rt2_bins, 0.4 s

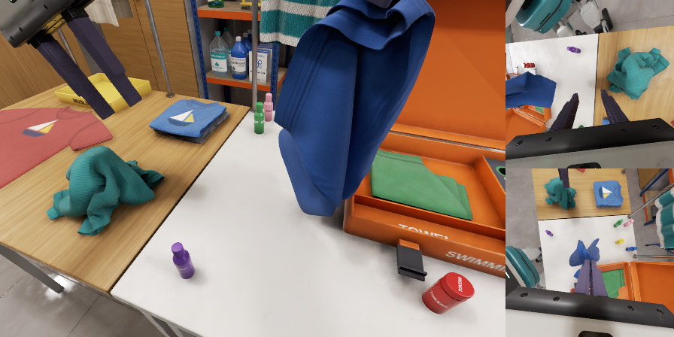R 405 -149 1161, 27 15 -95, 75 -65 11, 3. L 515 178 1008, -16 -40 -90, 21 88 -43, 54. Base. Head -5 42. Camera 153 -8 1178, 74 -7 -67, -9 -100 0

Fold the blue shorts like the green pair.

0 130 128 129 129 128 165 255 124 108 131 120 169 167 150 128 128 128 128 128
